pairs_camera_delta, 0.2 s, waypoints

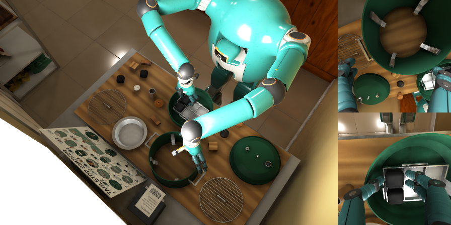R 84 -69 1292, 7 43 90, 77 56 -32, 45, tips 0 -31 145, 12 31 146, -12 31 147. L 93 161 1074, 8 42 90, -47 -78 41, 126, tips 0 88 137, 12 -87 138, -12 -87 139. Base. Camera 2087, -6 -42 -90

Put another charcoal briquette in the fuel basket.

R: position x=-1 y=-6 z=-12 grip=+1 thumb thumb_x=+0 thumb_y=-1 thumb_z=+0 index index_x=+0 index_y=+0 index_z=+0 middle middle_x=+0 middle_y=+0 middle_z=+0 | L: position x=+0 y=+0 z=+0 thumb thumb_x=+0 thumb_y=+0 thumb_z=+0 index index_x=+0 index_y=+0 index_z=+1 middle middle_x=+0 middle_y=+0 middle_z=+0 | base forward=+0 left=+0 turn_left=+0.0
